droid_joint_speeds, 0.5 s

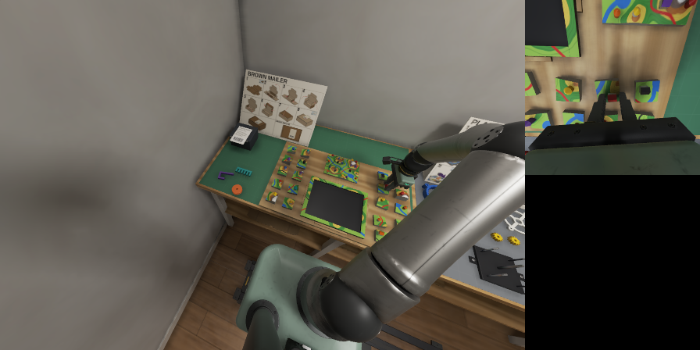R joints 27 46 8 94 -9 41 -111, 564 -203 43, 0 0 -100, 99 11 0, 25. Torso joints 526. Base. Camera -2 176 724, 51 20 -84, 37 -93 0

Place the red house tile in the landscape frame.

[0.00, 0.00, 0.00, 0.00, 0.00, 0.00, 0.00, 1.00, 0.000, 0.000, 0.000, 0.000]
